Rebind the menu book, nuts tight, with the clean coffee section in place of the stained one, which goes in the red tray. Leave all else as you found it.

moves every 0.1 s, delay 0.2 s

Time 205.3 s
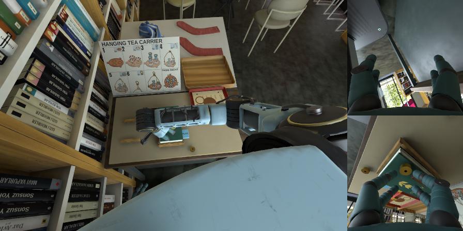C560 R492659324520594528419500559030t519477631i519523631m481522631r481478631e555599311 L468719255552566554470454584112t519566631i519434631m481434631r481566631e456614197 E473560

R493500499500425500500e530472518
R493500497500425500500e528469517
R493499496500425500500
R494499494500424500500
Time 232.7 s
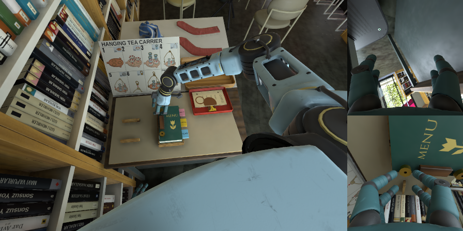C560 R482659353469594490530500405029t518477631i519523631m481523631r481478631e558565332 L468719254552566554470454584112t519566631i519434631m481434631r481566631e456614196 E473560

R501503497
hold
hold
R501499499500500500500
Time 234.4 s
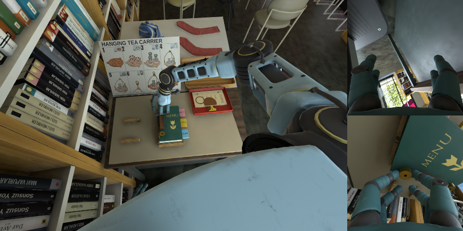C560 R482661352470594486543501410021t518482630i519519631m481513630r481489629e556568332 L468719254552566554470454584112t519566631i519434631m481434631r481566631e456614196 E473560

R502499505499571501500
R504499505500571501500
R505499505500572501500
R506499504501572501500e487514497
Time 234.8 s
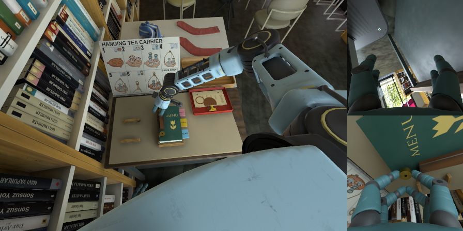C560 R482661355469594512466501406020t518483631i519519631m481507627r481495627e558563333 L468719255552566554470454584112t519566631i519434631m481434631r481566631e456614197 E473560

R507499503501573501500e482516496
R507499501501572500500e475514496
R508499500501572500500
R508499498501571500500
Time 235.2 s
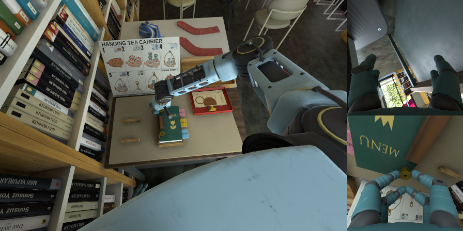C560 R484661357487594531408500460019t518483631i519519631m481507627r481495627e554567332 L468719255552566554470454584112t519566631i519434631m481434631r481566631e456614196 E473560

R508499497501571500500
R507499495501571500500
R506499494501571500500e471512490
R505499493501571500500
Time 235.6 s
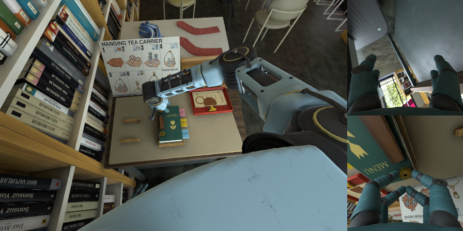C560 R487661357514594531408500540019t518483631i519519631m481507627r481495627e546572330 L468719255552566554470454584112t519566631i519434631m481434631r481566631e457614196 E473560

R504499492501571500500
R502499491501571501500
R501499491501571501500
R499499492500571501500
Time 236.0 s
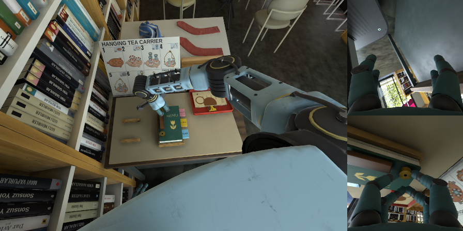C560 R490661355533594512467500594019t518483631i519519631m481507627r481495627e537577326 L468719255552566554470454584112t519566631i519434631m481434631r481566631e457614196 E473560

R498500492500571500500e492504495
R496499493500570500500e499503498
R495499494501570500500e509503501
R494499495501570500500e519506502
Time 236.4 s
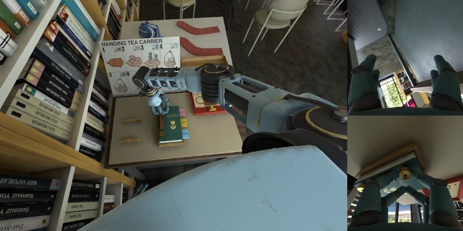C560 R489661352530594484546500589019t518483631i519519631m481507627r481495627e533580323 L468719254552566554470454584112t519566631i519434631m481434631r481566631e457614196 E473560

R494499497500569500500e527507503
R495499498500560500500e528507503
R496499499500547500500
R497499499500529500500
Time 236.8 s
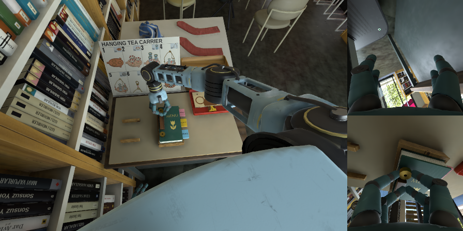C560 R487661350510594468596500529019t518483631i519519631m481507627r481495627e537581324 L468719254552566554470454584112t519566631i519434631m481434631r481566631e457614196 E473560

hold
hold
R500499499
hold
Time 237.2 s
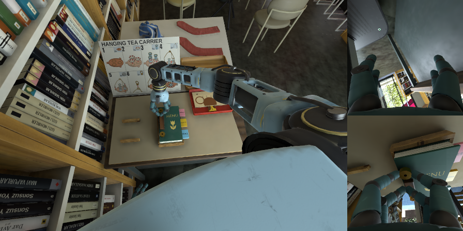C560 R485661350496594466599500487019t518483631i519519631m481507627r481495627e544583324 L468719254552566554470454584112t519566631i519434631m481434631r481566631e456614196 E473560

hold
Rt500506498i499489496m500496498r500504498
R501497499500497500500t500501500i500501500m500499500r500499500
R502495499500487500500t500498500i500502500m500502500r500498500
R503492499500474500500t500496500i500504500m500504500r500496500
R505492499501455500500t500496500i500504500m500505500r500496500
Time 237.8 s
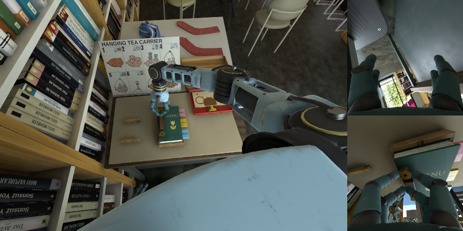C560 R485661350496594466599500487021t518482631i519519631m481508627r481495627e544583324 L468719254552566554470454584112t519566631i519434631m481434631r481566631e456614196 E473560

R507493500501440500500
R507495501500430500500t500499500i500500499m500507502r500491502
R507497504500426499500i500499500m500508503r500490503e478490499
R506498505500424499500m500508503r500490503e486490501
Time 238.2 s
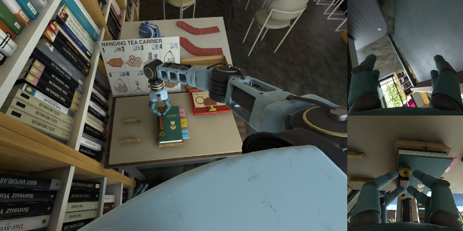C560 R487659350510594468596500528029t518478631i519524631m481512628r481491627e539581324 L468719254552566554470454584112t519566631i519434631m481434631r481566631e456614196 E473560

R505499506500424499500t500499500m500506502r500492502e495490504
R504499506500424499500m500504501
R502499507500424499500r500497501
R500499507500424499500m500502500
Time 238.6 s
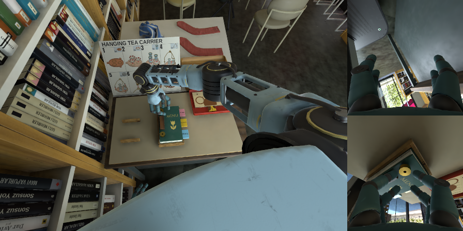C560 R489659352531594487541499591029t518478631i519523631m481520631r481481630e534578325 L468719254552566554470454584112t519566631i519434631m481434631r481566631e457614196 E473560

R498499506499425499500
R497500506499425499500e524487510
R496499505499425499500e527484511
R495500503499425500500e530483510
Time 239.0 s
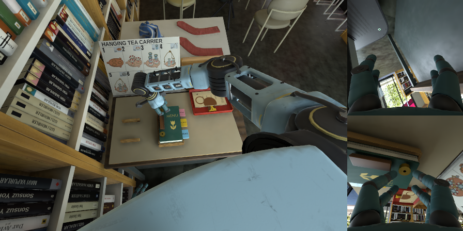C560 R489659355531594516457499590029t518477631i519523631m481522631r481478631e539575327 L468719254552566554470454584112t519566631i519434631m481434631r481566631e457614196 E473560

R494500502499425500500e530483509
R493499500499425500500e530483507
R493499499500424500500e527482506
R493499497500424500500
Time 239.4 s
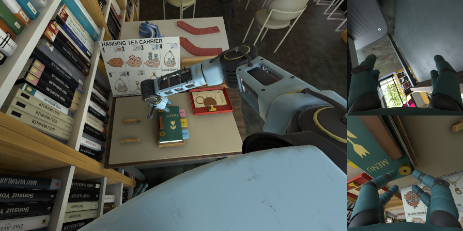C560 R487659357509594533403500526029t518477631i519523631m481523631r481478631e548570331 L468719254552566554470454584112t519566631i519434631m481434631r481566631e457614196 E473560

R493499496500424500500
R494499494500425500500
R495499493500425500500
R497499493500426500500
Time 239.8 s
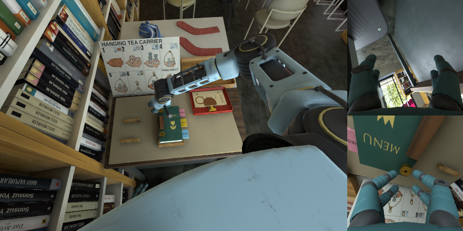C560 R483659357481594528418500442029t518477631i519523631m481523631r481478631e557564333 L468719255552566554470454584112t519566631i519434631m481434631r481566631e456614196 E473560

R498499494500426500500
R499501493500426500500
R500503491499426501500
R501505491499435501500e481519496
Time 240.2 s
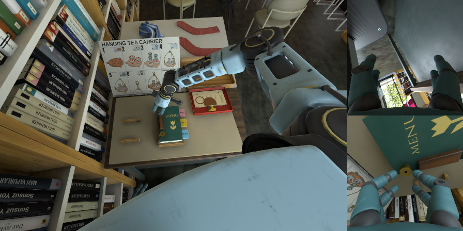C560 R482659354467594504489501401029t518477631i519523631m481523631r481478631e559562333 L468719255552566554470454584112t519566631i519434631m481434631r481566631e456614196 E473560

R502506492499447501500e481518495
R502505495500466501500
hold
hold
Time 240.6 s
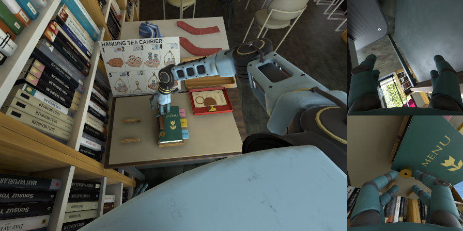C560 R482660351473594480560500420029t518477631i519523631m481523631r481478631e554568331 L468719254552566554470454584112t519566631i519434631m481434631r481566631e456614196 E473560

hold
hold
hold
R500499498t500505500i500495500m500496500r500505500
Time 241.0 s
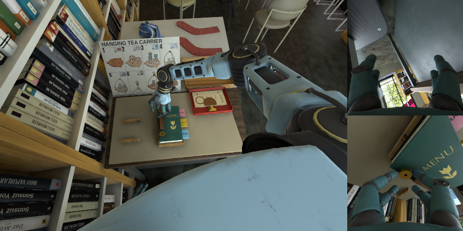C560 R483661351476594476572500430029t518477631i519523631m481523631r481478631e552570331 L468719254552566554470454584112t519566631i519434631m481434631r481566631e456614196 E473560

R500499498500501500500
Rt500505500i500495500m500496500r500505500
R500499499500503500500i500501500m500496500r500505500
R499499499500509500500t501500500i500501500m500496500
R499500500500519500500t500503499i500494498m500497499r500504499
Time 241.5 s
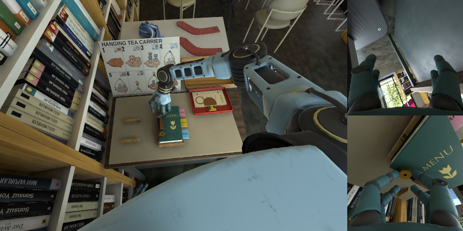C560 R483661351476594476571500430023t518481631i519520631m481519631r481482631e553570331 L468719254552566554470454584112t519566631i519434631m481434631r481566631e456614196 E473560

R498500502500536500500t500508497i500485495m500490496r500510496
R498500505501553500500t500513495i500479492m500484493r500516493e516488503
R499499506501565500500t500514495i500479492m500485493r500515493e514483504
R500499507500570501500m500490496e507481505
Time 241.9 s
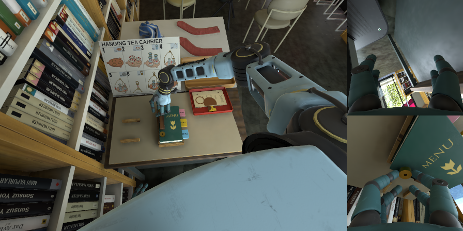C560 R482661351472594481557500418022t518481631i519519631m481515630r481487630e555569331 L468719254552566554470454584112t519566631i519434631m481434631r481566631e456614196 E473560

R502499506500571501500e503487503
R503499506500571501500e500496501
R504499505500571501500e497506499
R505499505501572501500e493512497
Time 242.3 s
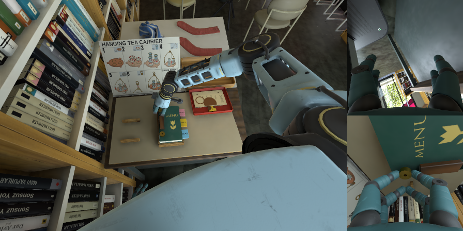C560 R482662354467594506485501401020t518482631i519518631m481507627r481495627e559564332 L468719255552566554470454584112t519566631i519434631m481434631r481566631e456614196 E473560

R507499504501572501500e488517496
R507499503501572501500e481517496
R508499501501572501500e477517495
R508499499501572500500e473516494
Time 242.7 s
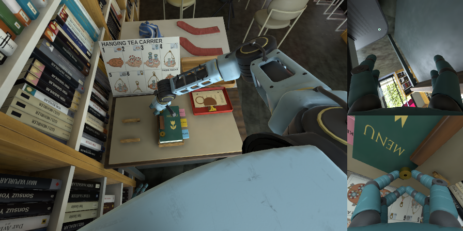C560 R484661357481594528418500442020t518483631i519519631m481507627r481495627e557567332 L468719254552566554471454584112t519566631i519434631m481434631r481566631e456614196 E473560

R508499498501572500500e471516492
R508499496500572500500e471517491
R507499495500571500500e471515490
R506499493500571500500e472514490
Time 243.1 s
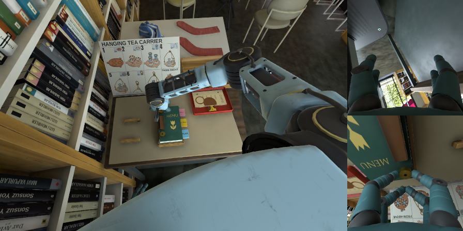C560 R487661357507594534402500521020t518483631i519519631m481507627r481495627e549572330 L468719255552566554470454584112t519566631i519434631m481434631r481566631e457614196 E473560

R505499492501571500500e473512489
R503499491501571500500e475511489
R502499491501571500500e478509489
R500499491500570500500e482507491
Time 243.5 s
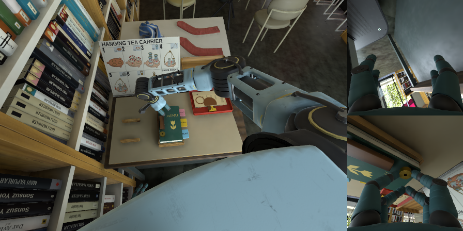C560 R489661355529594518448500586020t518483631i519519631m481507627r481495627e540577327 L468719254552566554470454584112t519566631i519434631m481434631r481566631e457614196 E473560

R499499492500570500500e486506492
R497499492501570500500e493505495
R496499493501571500500e500505497
R495499494501571500500i499479492e510506500
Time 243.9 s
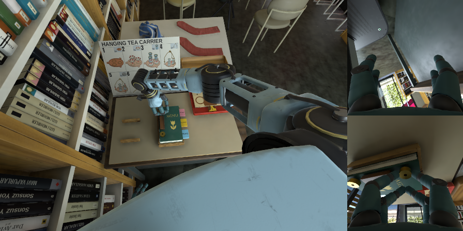C560 R490661352533594491527500596020t518483631i519519631m481507627r481495627e534580323 L468719254552566554470454584112t519566631i519434631m481434631r481566631e457614196 E473560

R494499496500571501500e519507501
R494499497500569501500e527508502
R494499498500559500500e528507501
R496499499500547500500
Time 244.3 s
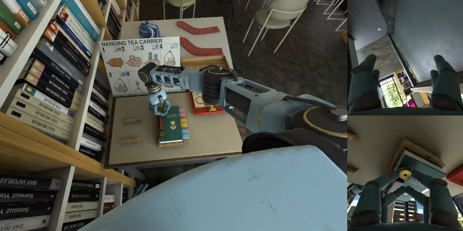C560 R487661350516594470588500547020t518483631i519519631m481507627r481495627e536582323 L468719254552566554470454584112t519566631i519434631m481434631r481566631e457614196 E473560

R498499499500529500500
R499499499
hold
hold
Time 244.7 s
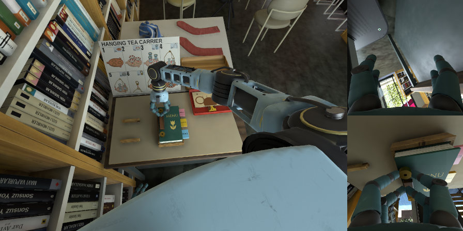C560 R485661349497594466599500490020t518483631i519519631m481507627r481495627e544584323 L468719254552566554470454584112t519566631i519434631m481434631r481566631e456614196 E473560

Ri499479492
Ri499479492
Rt500507498i499489496m500496498r500504498
R500498499500499500500t500501500i500500499m500499500r500499500
R501497499500493500500t500498500i500502500m500502500r500498500
R502494498500481500500t500496500i500504500m500504500r500496500
R504492499500464500500t500496500i500504500m500505500r500496500
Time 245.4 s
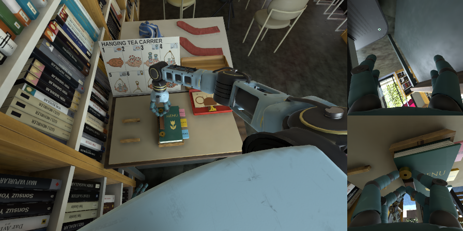C560 R485661349495594466599500486021t518482631i519519631m481507627r481494627e545584323 L468719254552566554470454584112t519566631i519434631m481434631r481566631e457614196 E473560

R506492500500446500500i500503500r500497500
R507494502501434500500t500499500i500501500m500506502r500493502
R507496502500427499500i500499500m500508503r500491503e476489499
R506498504500425499500m500509503r500490503e484489500
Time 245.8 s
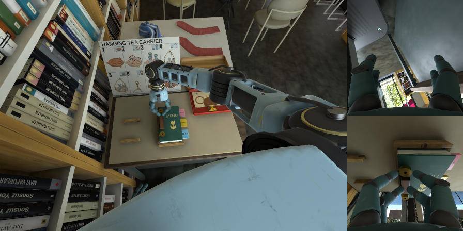C560 R486660349506594467598500519030t518478631i519524631m481511627r481490627e540583324 L468719254552566554471454584112t519566631i519434631m481434631r481566631e456614196 E473560

R506498505500424499500m500507502r500492502
R505499506500425500500m500505501
R503499507500425500500m500503501r500497501
R501500507500425499500
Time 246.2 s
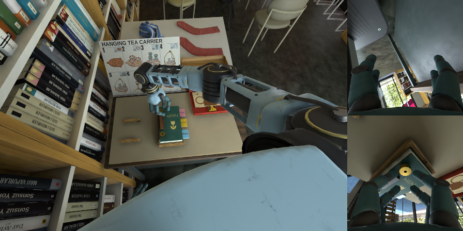C560 R489659351529594483551499586029t518478631i519523631m481519630r481481630e534579324 L468719255552566554470454584112t519566631i519434631m481434631r481566631e457614196 E473560

R499499507500424499500e518489510
R498500506500424499500r500499500e523486511
R496499505499424499500e526484511
R495500504499425499500e529485510
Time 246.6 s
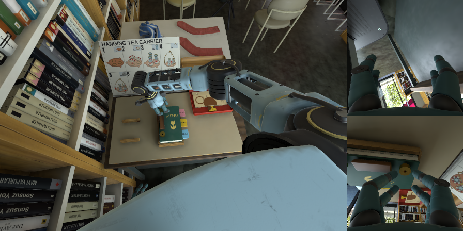C560 R489659355532594512467499594029t518478631i519523631m481522631r481478631e539577326 L468719254552566554470454584112t519566631i519434631m481434631r481566631e457614196 E473560

R494499503499425499500e530485509
R494500501500425500500e531484508
R493499499500425500500e531484506
R493499498500425500500e528482505
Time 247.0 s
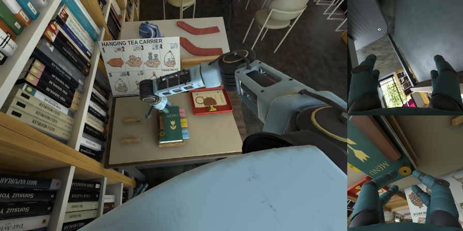C560 R487659357512594532407500536029t518478631i519523631m481522631r481477631e548572330 L468719255552566554470454584112t519566631i519434631m481434631r481566631e457614196 E473560

R493499496499424500500e524482504
R494500495499424500500e517482504
R495499494500424500500
R496499494500425500500
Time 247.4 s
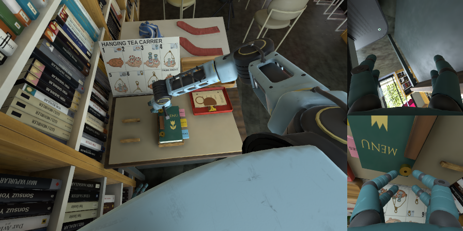C560 R484659356481594528418500443029t518478631i519523631m481522631r481477631e558565332 L468719255552566554470454584112t519566631i519434631m481434631r481566631e456614196 E473560

R497498494500425500500
R498500493500424500500
R499501492500423501500
R501504491499430501500
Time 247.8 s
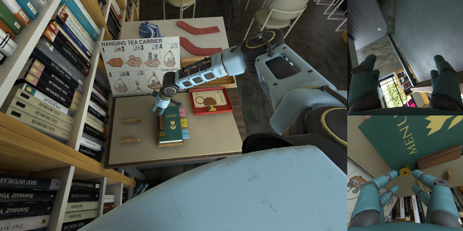C560 R482659354468594507479500402029t518478631i519523631m481522631r481477631e559563333 L468719255552566554470454584112t519566631i519434631m481434631r481566631e456614196 E473560

R502506491499441501500
R501506493499459501500
R501504495500477501500
hold
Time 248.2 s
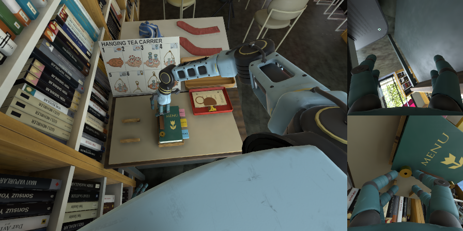C560 R483661351474594479561500421029t518478631i519523631m481522631r481477631e554570331 L468719254552566554471454584112t519566631i519434631m481434631r481566631e456614196 E473560

hold
hold
hold
Rt500505500i500495500m500495500r500505500
